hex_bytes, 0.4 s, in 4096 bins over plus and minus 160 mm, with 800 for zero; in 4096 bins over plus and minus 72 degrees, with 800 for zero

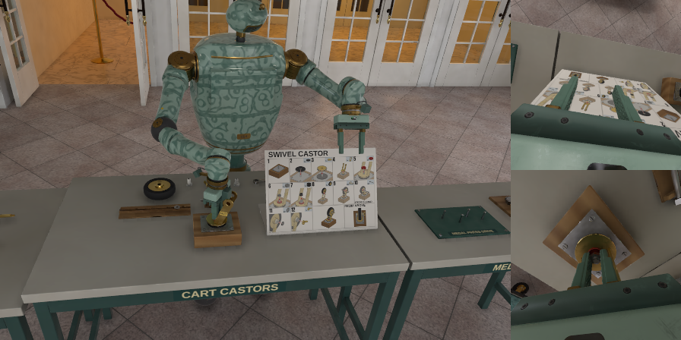R -85 811 1075, -1 100 2, 36 -1 93, 16. L 363 601 1191, 5 86 -50, -99 0 -11, 60. Base. Camera 902, 3 50 86, 100 -6 0

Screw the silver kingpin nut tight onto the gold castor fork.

8107F38028027FFD89EBC80080080080080080073D800800800
